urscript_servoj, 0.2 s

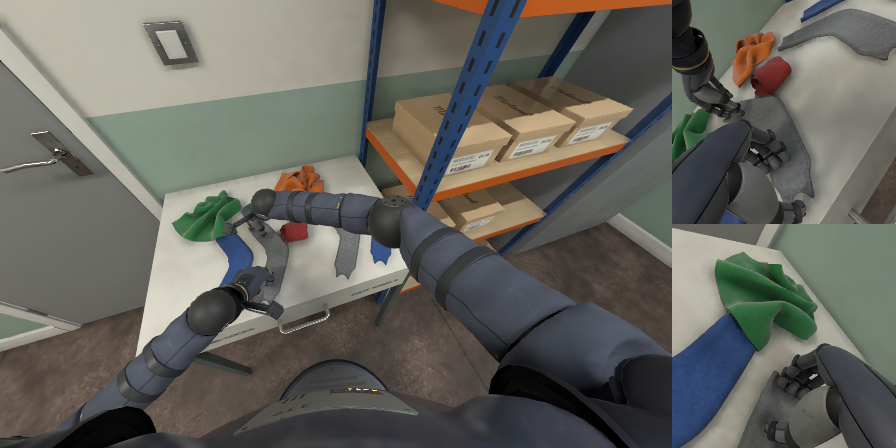R joints 70 -13 -97 49 -126 42 -143, 584 209 816, 1 1 -100, 77 64 1, 35, tips 15 22 124, 21 71 126, 4 71 125, -13 72 122, -28 74 109. L joints -6 39 -32 136 5 -76 40, 367 163 815, 2 0 -100, -98 17 -2, 45, tips 15 -15 125, 21 -75 126, 4 -74 125, -13 -75 122, -28 -76 109. Torso joints 704. Base. Head -5 52. Camera 123 -7 1408, 61 -5 -79, -9 -100 0
servoj([1.2175, -0.2221, -1.6941, 0.8528, -2.1925, 0.7400, -2.5025]) # right
rq_move(163) # right
set_thumb([0.015, 0.022, 0.124]) # right
set_index([0.021, 0.071, 0.126]) # right
set_middle([0.004, 0.071, 0.125]) # right
set_ring([-0.013, 0.072, 0.122]) # right
set_little([-0.028, 0.074, 0.109]) # right
servoj([-0.0979, 0.6726, -0.5593, 2.3764, 0.0905, -1.3309, 0.6924]) # left
rq_move(136) # left
set_thumb([0.015, -0.015, 0.125]) # left
set_index([0.021, -0.075, 0.126]) # left
set_middle([0.004, -0.074, 0.125]) # left
set_ring([-0.013, -0.075, 0.122]) # left
set_little([-0.028, -0.076, 0.109]) # left
set_torso([0.704])
set_base([0.000, 0.000, 0.0000])
set_head([-0.0876, 0.9069])

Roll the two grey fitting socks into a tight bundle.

servoj([1.2135, -0.2197, -1.6974, 0.8561, -2.1978, 0.7375, -2.4980]) # right
rq_move(186) # right
set_thumb([0.015, 0.026, 0.124]) # right
set_index([0.021, 0.065, 0.126]) # right
set_middle([0.004, 0.066, 0.125]) # right
set_ring([-0.013, 0.066, 0.122]) # right
set_little([-0.028, 0.069, 0.109]) # right
servoj([-0.0915, 0.6686, -0.5602, 2.3653, 0.0923, -1.3268, 0.6899]) # left
rq_move(162) # left
set_thumb([0.015, -0.019, 0.125]) # left
set_index([0.021, -0.069, 0.126]) # left
set_middle([0.004, -0.069, 0.125]) # left
set_ring([-0.013, -0.069, 0.122]) # left
set_little([-0.027, -0.071, 0.109]) # left
set_base([0.000, 0.000, -0.0005])
set_head([-0.0860, 0.9070])
